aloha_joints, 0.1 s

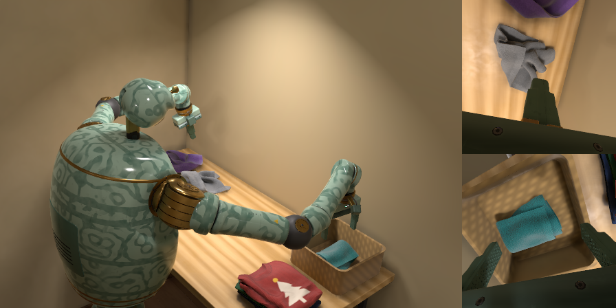R joints 75 36 -46 65 105 -130 -14, 609 -354 177, 7 -1 -100, -97 21 -7, 106. L joints 93 60 -78 80 108 -94 -48, 598 430 228, 34 0 -94, 94 -10 33, 0. Torso joints 319. Base. Camera -548 -1109 1041, 60 68 -42, 76 -64 6
[1.624, 1.051, -1.363, 1.403, 1.882, -1.646, -0.830, 0.00, 1.303, 0.632, -0.801, 1.136, 1.830, -2.270, -0.247, 0.96, 0.319, 0.000, 0.000, 0.000]

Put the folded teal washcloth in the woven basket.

[1.625, 1.052, -1.363, 1.404, 1.882, -1.647, -0.829, 0.00, 1.309, 0.644, -0.824, 1.142, 1.852, -2.273, -0.089, 0.96, 0.319, 0.000, 0.000, 0.000]
